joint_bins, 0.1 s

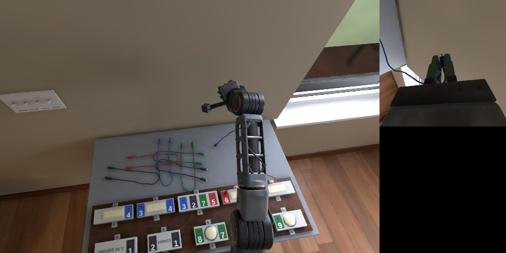R joints 9 27 42 12 59 55, 677 -66 443, 80 6 -60, 53 39 75, 11. Torso joints 405. Base. Camera 190 156 1003, 54 -11 -84, -16 -99 2

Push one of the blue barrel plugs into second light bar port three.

124 112 150 121 125 132 1 128 128 128 128
